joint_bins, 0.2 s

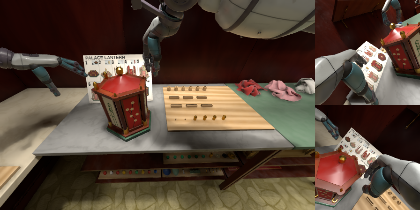R joints 147 39 -84 117 80 -79 61, 681 5 283, 2 3 -100, 94 35 3, 24, tips 22 36 153, 34 80 155, 9 80 154. L joints 113 82 -64 106 115 -50 -28, 725 395 206, 26 -24 -94, -66 66 -35, 119, tips 22 14 152, 30 -130 154, 6 -130 154. Torso joints 273. Base. Head -1 39. Camera 266 -2 433, 78 -2 -63, -2 -100 0

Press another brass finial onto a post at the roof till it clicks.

121 146 126 140 124 132 122 52 128 128 128 128 128 128 128 128 128 128 128 128 128 128 128 128 255 128 128 128 128 128 128 128 128 128 128 128 128 128 128 128
